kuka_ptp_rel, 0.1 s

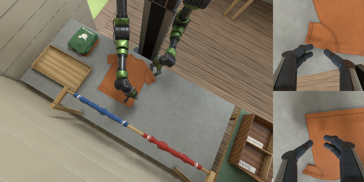R joints -31 34 54 37 -71 112, 579 146 75, 0 0 -100, 3 -100 0, 28, tips 0 -23 146, 12 22 147, -12 22 147. L joints 11 -28 127 34 -107 58, 304 205 77, 24 4 -97, -39 -91 -14, 28, tips 0 23 146, 12 -22 146, -12 -22 146. Torso joints 716. Base. Camera 781 250 1157, -23 -8 -97, -50 86 5

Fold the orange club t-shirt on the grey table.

R: PTP_REL {A1 0.07, A2 0.59, A3 -1.25, A4 0.17, A5 0.38, A6 -0.39}
R: GRIP(27.6)
L: PTP_REL {A1 0.04, A2 0.41, A3 -0.38, A4 0.03, A5 -0.16, A6 0.06}
L: GRIP(27.5)
SET_base({forward 10.0, left 2.6, turn_left 0.00})
